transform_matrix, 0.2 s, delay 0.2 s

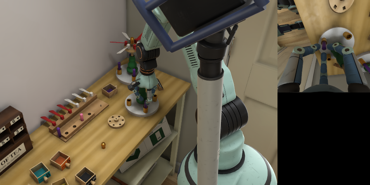R 345 -168 874, 0 1 -100, 74 -68 -1, 23, tips 0 -19 146, 17 10 146, -17 10 146. Base. Camera -197 725 1815, 41 -63 -65, -83 -55 1
matrix: 0.677 0.736 -0.004 0.345 0.736 -0.677 0.006 -0.168 0.002 -0.008 -1.000 0.874; gripper: 0.023; thumb: 0.000 -0.019 0.146; index: 0.017 0.010 0.146; middle: -0.017 0.010 0.146
base: 0.000 0.000 0.000

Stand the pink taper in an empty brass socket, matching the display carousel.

matrix: 0.346 0.938 -0.003 0.356 0.938 -0.346 0.004 -0.157 0.003 -0.004 -1.000 0.952; gripper: 0.024; middle: -0.018 0.010 0.146
